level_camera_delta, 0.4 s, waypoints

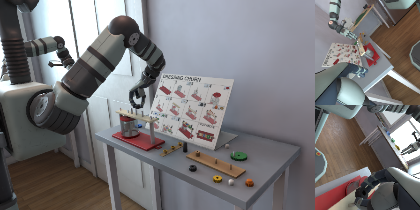R -103 288 1030, 0 100 -1, -89 1 45, 20, tips 13 23 104, 20 55 105, 5 55 105, -8 36 47. L -460 240 1340, 0 100 -1, -81 1 59, 81, tips 12 11 103, 20 -90 104, 5 -89 105, -8 -34 55. Base. Camera 469, -2 27 96, 100 7 0

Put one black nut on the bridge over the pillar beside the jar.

R414494609501447501485t501514496i499493498m500493497r500500500 L500500500t500500500i500499500m500500500r500500500 B500500500
